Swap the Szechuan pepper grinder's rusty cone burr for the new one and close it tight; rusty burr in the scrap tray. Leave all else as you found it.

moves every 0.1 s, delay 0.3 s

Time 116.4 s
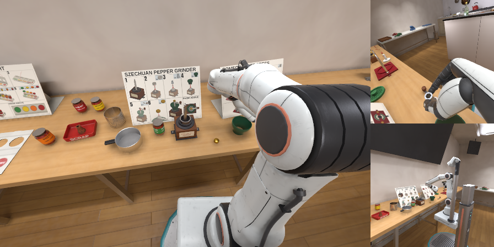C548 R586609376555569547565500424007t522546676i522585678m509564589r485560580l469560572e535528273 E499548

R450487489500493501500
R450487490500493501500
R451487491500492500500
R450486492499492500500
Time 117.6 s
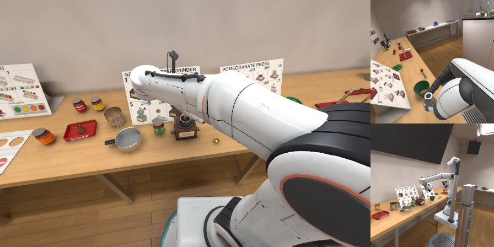C548 R519592365535570562587500451007t522546676i522585678m509564589r485560580l469560572e534528264 E499548

R462490496500492501500
R474493498500494500500
R488496499t500513496r500501499
R496498500500498501500
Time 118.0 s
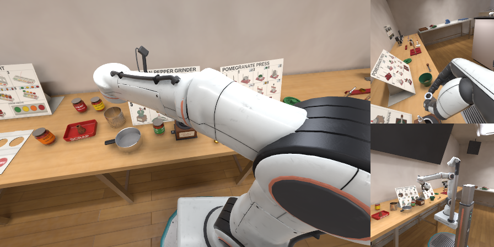C548 R498587362526570567593500464007t522546676i522585678m509564589r485560580l469560572e530528267 E499548

R500499500
hold
hold
hold
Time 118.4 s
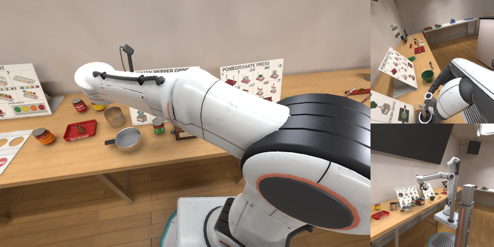C548 R493585362523570567595500468007t521547676i522585678m509564589r486561579l469560572e529528267 E499548

R502500500
R503500500
R503500500
hold
hold
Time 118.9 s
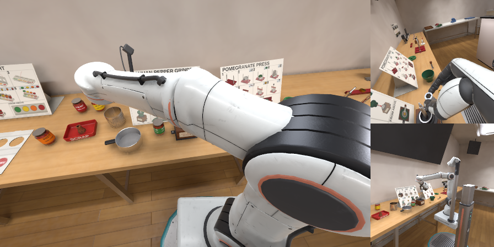C548 R493586362522570568595500469007t521547676i522585678m509564589r486561579l469560572e529528267 E499548

R505500509501497500500
R509501518502494500500
R512502522502492501500
R511503521501492501500
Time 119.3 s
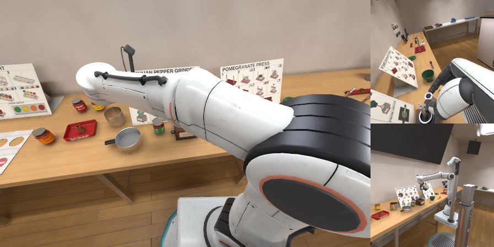C548 R493586363522570568595500469007t521547676i522585678m509564589r486561579l469560572e530528267 E499548

R508506517501494500500
R505509511501496500500
R503512504
R502512500
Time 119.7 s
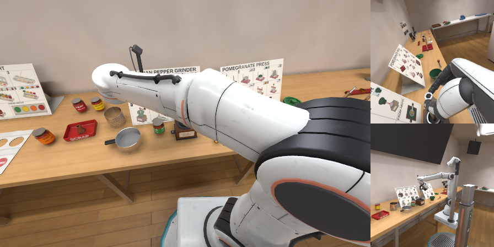C548 R497588372514569571598501479007t521547676i522585678m509564589r486561579l469560572e532528265 E499548

R501512499
R501510499
R501506499
hold
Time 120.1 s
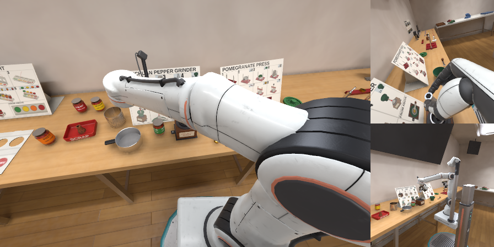C548 R497592374513568572598501482007t521547676i522585678m509564589r486561579l469560572e532528265 E499548

hold
hold
R501500500
R501501500501499500500t502513497
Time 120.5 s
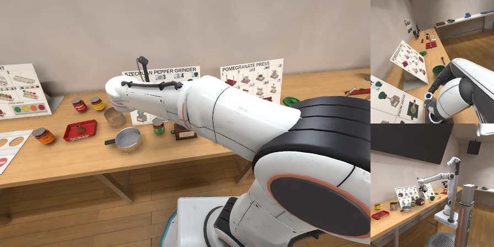C548 R497595374513568572598501482007t521547676i522585678m509564589r486561579l469560572e531528266 E499548

R501501499
R501501499
R501501499
R501502499
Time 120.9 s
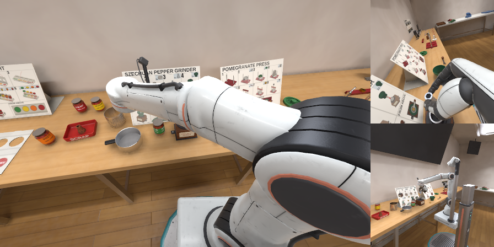C548 R497596374512568573598501483007t521547676i522585678m509564589r486561579l469560572e532528266 E499548

R501502499
R501503500
hold
R501500500
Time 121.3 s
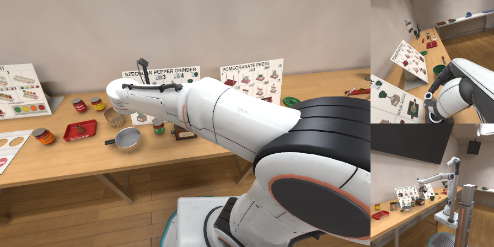C548 R497597374512568573598501483007t522547676i522585678m509564589r486561579l469560572e532528266 E499548

hold
hold
R501509499
R501520499501499500500
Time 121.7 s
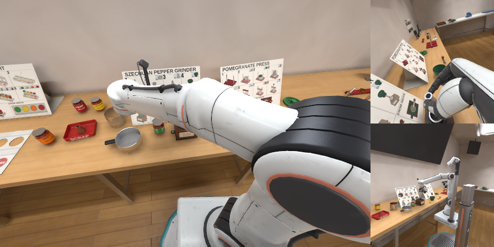C548 R497598374512568573598501483007t521547676i522585678m509564589r486561579l469560572e531528266 E499548

R501526499
R501527498501499500500
R501527499501499501500
R502526499501498501500
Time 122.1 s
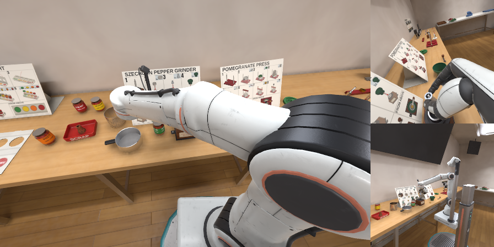C548 R497603374512567573599501483007t521547676i522585678m509564589r486561579l469560572e530528267 E499548

R502523499
R501519499
R501514499
R501509499
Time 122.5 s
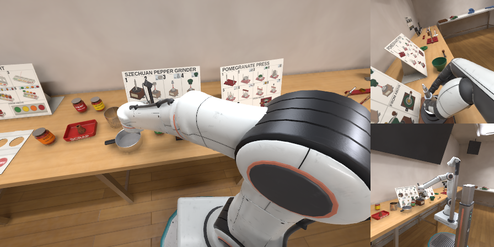C548 R497617374510566575599502485007t521547676i522585678m509564589r486561579l469560572e527529270 E499548

R501503499
hold
hold
Rt501507498i501494498
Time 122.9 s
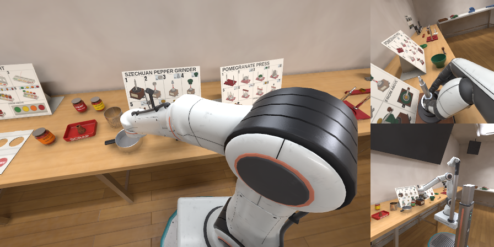C548 R497621374510566575599502485007t521547676i522585678m509564589r486561579l469560572e525529271 E499548

Rt500501500i500499500
Rt500499500i500501500
Rt500498500i500501500
Rt500498500i500502500
Rt500497500i499503500
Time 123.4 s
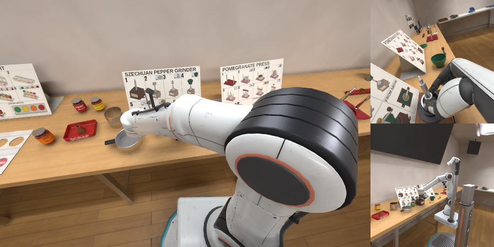C548 R497621374510566574599502485008t521546677i522586678m509564589r486561579l469560572e525529271 E499548

R501500500t500493500i499508500m500497504r500498505l501497503
Rt500493500m500499505l500498504
Rm500499511r500496506l501497508
Ri500502500m499501507r500499508l500500505
Rm499500504r500499506l501500503
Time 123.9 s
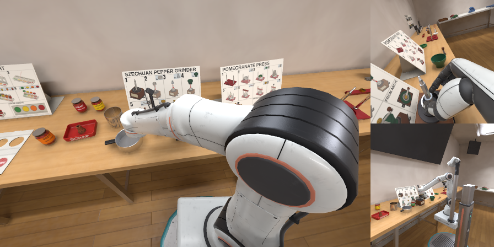C548 R497621374510566574599502486016t521540677i521593678m509562591r486559582l469558574e525529271 E499548

Rm500500503r500501505l501500502
Rm500500503r500500503l501500502
Rm500500503r500500503l500500502
Rm500500503l500500502
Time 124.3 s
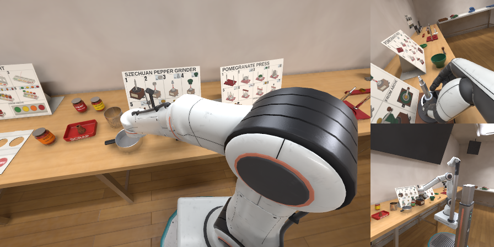C548 R497621374510566574599502485021t521537677i522596678m509563599r486557590l469557580e525529271 E499548

Rm500500503
Rm500500503
R500496495t501494500i500506500l501499501
R499490486t501488500i500511500
R505487478t500484500i500515500
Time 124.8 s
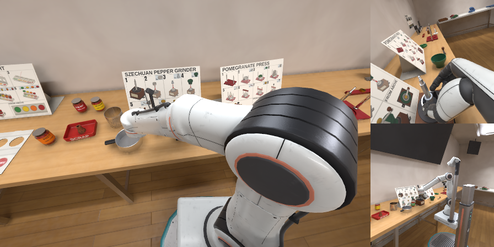C548 R497621374510566574599502485021t521537677i522597678m509562604r486557594l469556583e525529271 E499548

R515489476499501500500t500483500i500517500
R529493479498503500500t500483500i500517500
R541498484498504500500t500483500i500517500
R548502488498504500500t500483500i500517500
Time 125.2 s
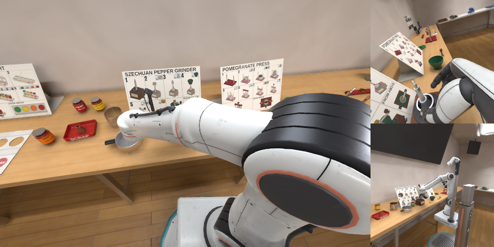C548 R499617366510566574599502485046t521520677i522613678m509562605r486557594l470555584e532528265 E499548

R550502491497505500500t500482500i500517500
R550501494497506500500t500483499i500515499
R551501497498507499500t500489499i500510499
R550501500498507499500
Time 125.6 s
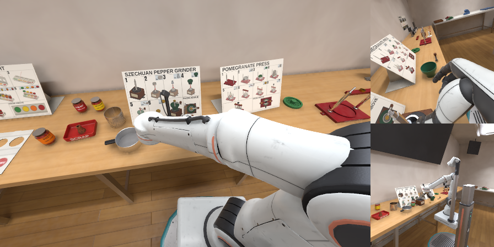C548 R516617361513568572598502481076t521501677i521634678m509562605r486557594l470555584e540528258 E499548

R550501502497508499500
R550502504497507499500
R549504507498507500500
R548506509498506500500
